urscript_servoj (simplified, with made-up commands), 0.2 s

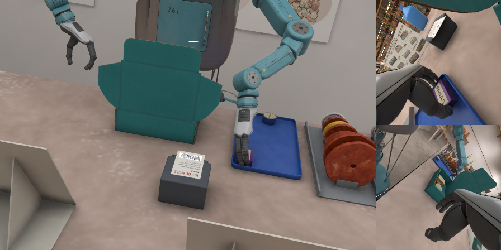R joints 29 72 -26 115 94 -61 -55, 426 -302 141, 20 -4 -98, 21 98 0, 54, tips 15 12 124, 21 81 125, 4 81 125. L joints 72 38 -86 76 32 -55 49, 630 286 29, 4 27 -96, -100 7 -2, 68, tips 15 -7 124, 20 -95 125, 4 -84 126. Torso joints 296. Base. Camera 1772 187 747, -87 -6 -50, -14 98 12
right: servoj([0.4985, 1.2509, -0.4464, 2.0127, 1.6439, -1.0716, -0.9541])
right: rq_move(111)
right: set_thumb([0.015, 0.012, 0.124])
right: set_index([0.021, 0.081, 0.125])
right: set_middle([0.004, 0.081, 0.125])
left: servoj([1.2513, 0.6605, -1.4976, 1.3212, 0.5569, -0.9615, 0.8554])
left: rq_move(75)
left: set_thumb([0.015, -0.007, 0.124])
left: set_index([0.020, -0.095, 0.125])
left: set_middle([0.004, -0.084, 0.126])
set_torso([0.296])
set_base([0.000, 0.000, 0.0000])

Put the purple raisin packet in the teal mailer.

right: servoj([0.5017, 1.2493, -0.4471, 2.0127, 1.6426, -1.0746, -0.9519])
right: set_index([0.021, 0.082, 0.125])
right: set_middle([0.004, 0.082, 0.125])
left: servoj([1.2511, 0.6529, -1.5017, 1.3041, 0.5746, -0.9619, 0.8397])
left: rq_move(122)
left: set_thumb([0.016, -0.020, 0.124])
left: set_index([0.020, -0.081, 0.126])
left: set_middle([0.004, -0.081, 0.125])
